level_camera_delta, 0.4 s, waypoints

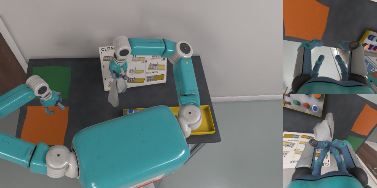R -47 991 648, -12 99 -5, -90 -9 42, 0, tips 0 -9 120, 6 0 118, 0 3 117, -6 0 119. L -340 1093 519, 13 99 4, 42 -9 90, 50, tips 0 32 123, 31 0 123, 0 -31 123, -32 0 123. Base. Camera 2167, 7 87 48, 100 -8 0

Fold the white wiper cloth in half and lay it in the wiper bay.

R500500500500500500500t500526479i468500467m500471470r534500465 L500500500500500500501t500500500i501500500m500499500r499500500 B498494578
